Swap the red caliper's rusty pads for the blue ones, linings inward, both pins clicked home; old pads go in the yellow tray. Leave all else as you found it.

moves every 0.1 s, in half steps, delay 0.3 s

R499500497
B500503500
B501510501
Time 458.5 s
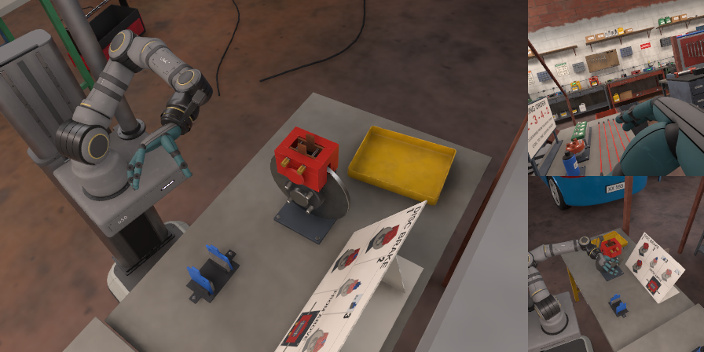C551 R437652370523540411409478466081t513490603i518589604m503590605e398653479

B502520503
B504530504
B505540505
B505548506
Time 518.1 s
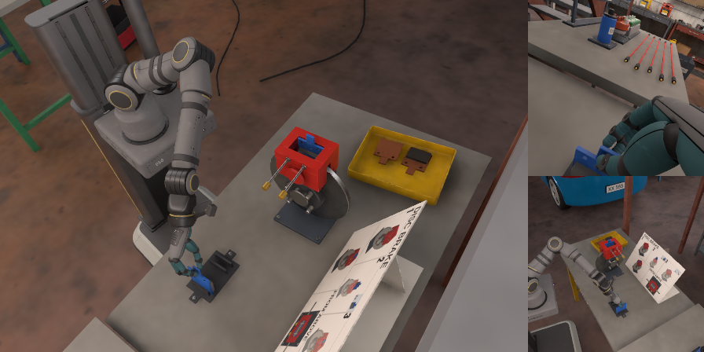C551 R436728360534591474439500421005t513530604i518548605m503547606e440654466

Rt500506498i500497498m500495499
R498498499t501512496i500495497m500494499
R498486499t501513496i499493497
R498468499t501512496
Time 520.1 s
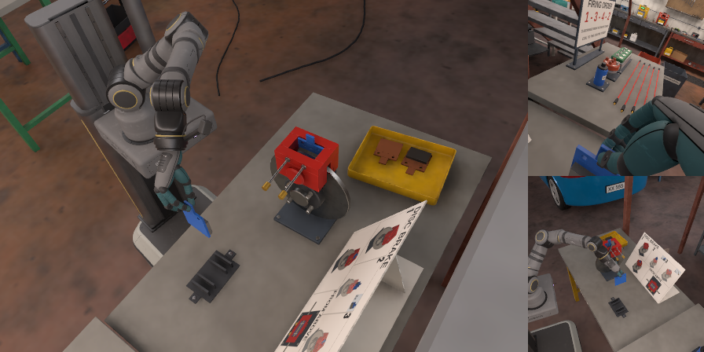C551 R447666369535590472439499421001t513532604i517545605m504545605e436644480

R611468581495500496500e516526538
R614488582496500494500e515530540
R616500583494498493500e515534540
R616508583494498493500
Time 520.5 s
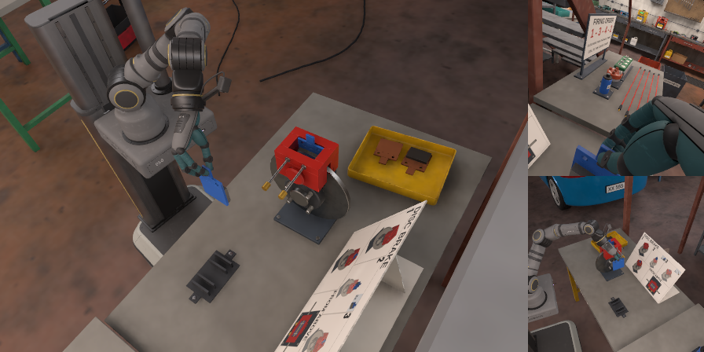C551 R461653379537588470439499421000t513532604i517545605m504545605e438646485

R615512585494498495500
R613514584495500496500
R611514581495500496500
R604512576496500494500
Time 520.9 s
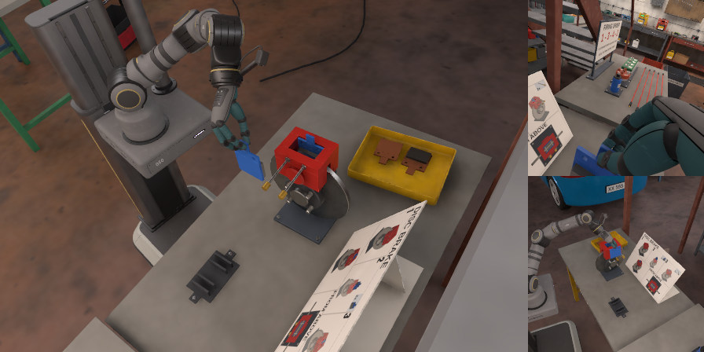C551 R482654395540585467439498421000t513532604i517545605m504545605e440651491

R586510563
R563506546497498497500
R536504527
R517500512t501511496m500496498
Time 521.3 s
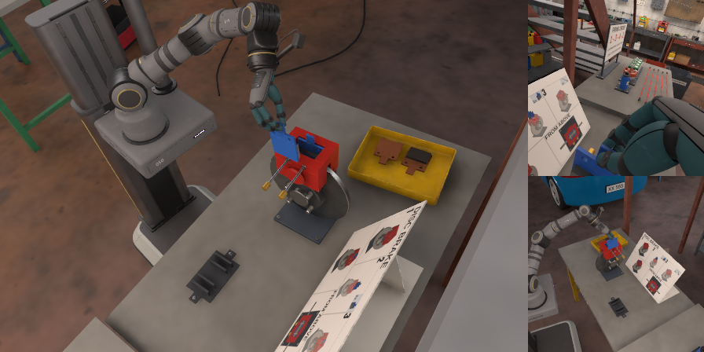C551 R497656406542584465439497421000t513532604i517545605m504545605e442655492

R505498504501500498500
hold
hold
hold
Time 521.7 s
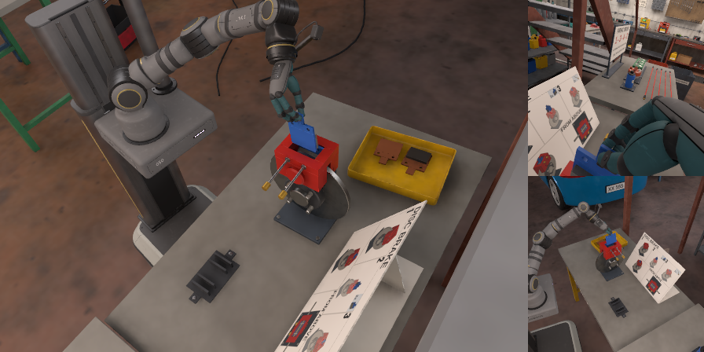C551 R504656411543583464439497421000t513532604i517545605m504545605e442656492

R497502497500496500500
R498506495497494501500
R498510495497492501500
R500512496497490501500
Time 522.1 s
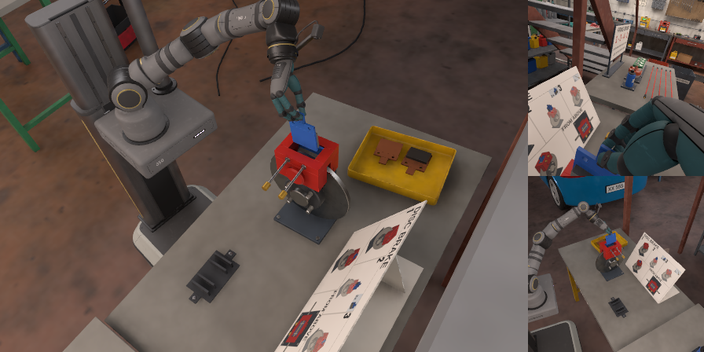C551 R504656411543583464439497421000t513532604i517545605m504545605e442656492

R498514495497490501500
R495514496497490501500e503512519
R491510500
R487508505499496502500
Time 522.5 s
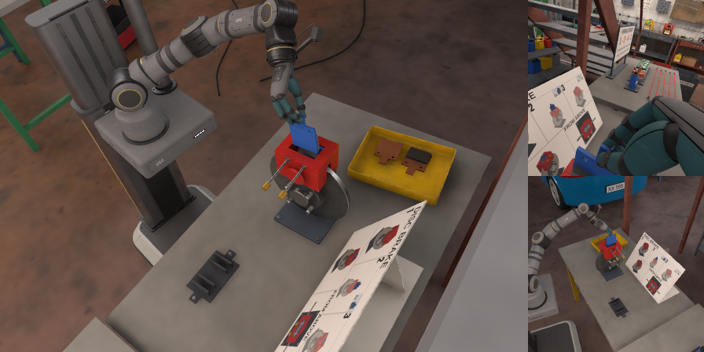C551 R504658411544583465443496418000t513532604i517545605m504545605e442657494

R485508504499498502500
R487512501498500504500
R493514497500500504500
R499516493501500507500
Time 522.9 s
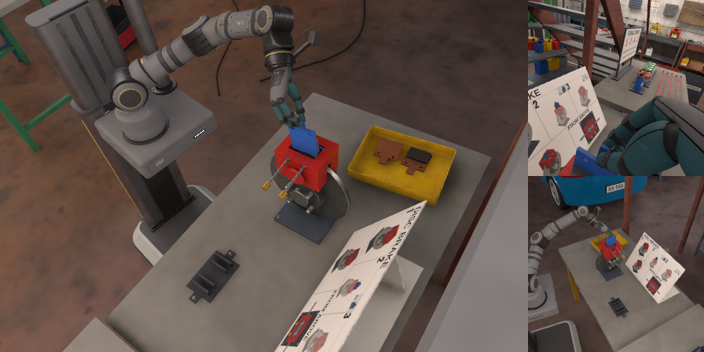C551 R503660411545583466446495416000t513532604i517545605m504545605e442658498

R504514491504500511500
R505514489504502511500
R508512488506502511500
R508514488507500510500
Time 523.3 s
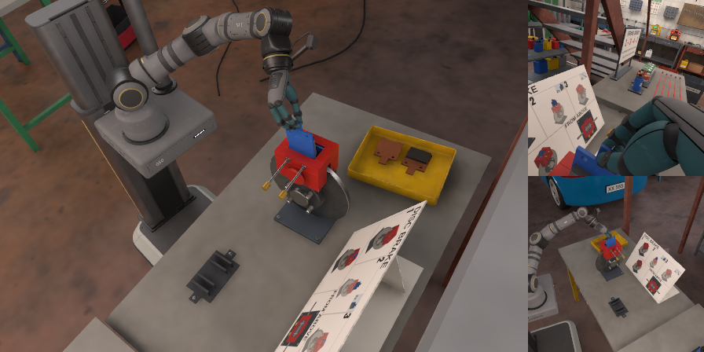C551 R502663411542584466446493416000t513532604i517545605m504545605e442659498

R508522488507500508500
R504530491506500505500
R503542493506500501500
R501548494507500499500
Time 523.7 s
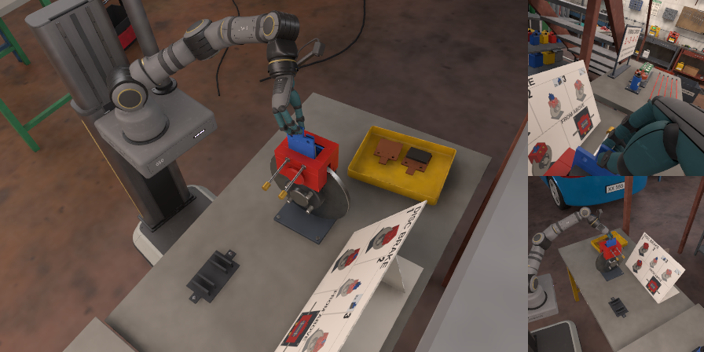C551 R504666409536588469446493416000t513532604i517545605m504545605e443659493

R498550495506500496500
R498548495506500496500t500509497i500495498m500497499
R497538497t500503499i500498499m500499499
R499524497503500497500t500499500i500501500m500501500
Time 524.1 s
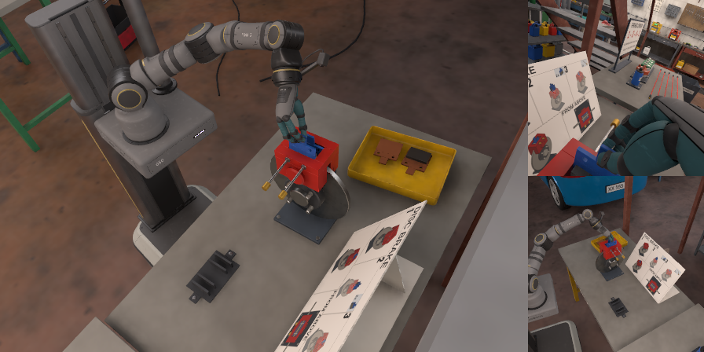C551 R504672408536589472446495416000t513532604i517545605m504545605e444661493

R499512497t501499500i500501500m500501500
Rt501498500i500502500m500502500
Rt501498500i500503500m500503500
Rt500494500i500506500m500507500
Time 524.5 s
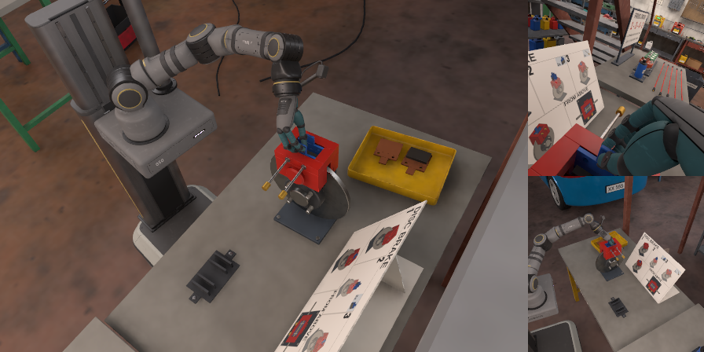C551 R504678408537589473446497416003t512530604i517546605m504546605e444663494

Rt500495500
Rt500497500m500505500
R499496497i501502500
R497480497
